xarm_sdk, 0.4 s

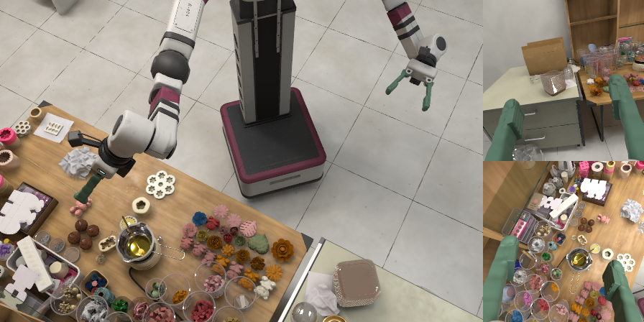R 517 -563 1096, -9 -59 -80, -81 51 -29, 100. L 372 307 854, 71 -70 -7, -70 -71 9, 100. Camera 1061 -321 2018, -47 8 -88, 26 97 -5
right.set_servo_cartesian([517.4, -563.1, 1096.1, -160.1, -31.5, -132.9])
right.set_gripper_position(850)
left.set_servo_cartesian([371.6, 307.2, 854.0, 127.0, -83.5, 8.4])
left.set_gripper_position(850)

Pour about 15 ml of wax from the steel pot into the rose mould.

right.set_servo_cartesian([528.3, -546.5, 1100.7, -163.5, -27.8, -128.5])
left.set_servo_cartesian([371.5, 307.1, 854.2, 127.1, -83.5, 8.3])
